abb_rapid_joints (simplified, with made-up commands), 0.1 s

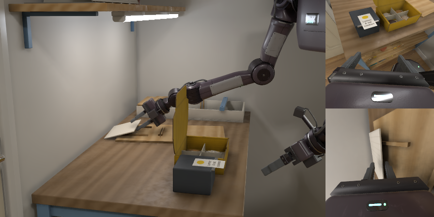R joints 9 13 21 62 0 -20 -79, 594 -533 42, 72 -40 -57, -50 28 -82, 30. L joints 12 65 -46 98 -32 12 -147, 445 206 98, 32 -69 -65, -91 -41 -2, 110. Torso joints 905. Base. Camera 1147 1045 509, -38 -89 -23, -92 40 0
T_ROB_R: MoveAbsJ [8.6,13.2,20.8,62.5,-0.2,-20.3,-78.7], v10, fine, tool0;
T_ROB_R: g_MoveTo 30.1;
T_ROB_L: MoveAbsJ [12.5,65.2,-45.8,98.2,-32.2,12.1,-147.2], v10, fine, tool0;
T_ROB_L: g_MoveTo 110.0;
Set_torso [905.3];
Set_base [0.0,0.0,0.0];

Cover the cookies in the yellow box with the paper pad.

T_ROB_R: MoveAbsJ [7.6,12.8,20.6,63.2,0.8,-17.3,-78.9], v40, fine, tool0;
T_ROB_R: g_MoveTo 0.1;
T_ROB_L: MoveAbsJ [12.4,65.3,-45.8,98.3,-32.1,12.1,-147.2], v10, fine, tool0;
